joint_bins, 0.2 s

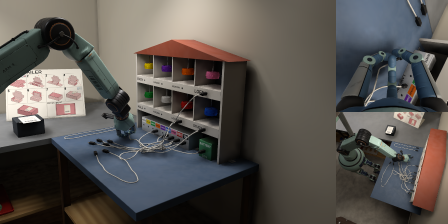R joints -7 40 93 -99 -25 106, 617 189 21, 44 49 -75, 87 -2 49, 3, tips 0 -7 143, 14 0 146, 7 -4 132. Torso joints 208. Base. Camera -17 -975 454, 58 78 -24, 80 -59 1

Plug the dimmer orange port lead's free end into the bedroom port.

128 128 128 127 128 129 107 128 122 127 129 130 128 120 133 128 128 128 128 128
